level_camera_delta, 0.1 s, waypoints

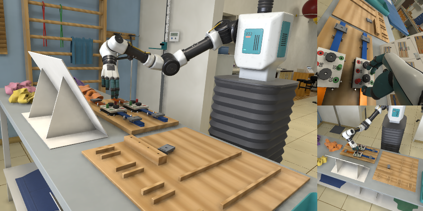R -191 220 1042, 0 100 0, 29 0 -96, 43, tips 15 18 124, 24 75 125, 7 76 125, -10 40 66, -21 39 60. Base. Camera 315, 2 24 97, 100 -7 0

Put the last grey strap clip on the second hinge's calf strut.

R500500499500501500501t500500500i500500500r500500500l500501499 B499504522
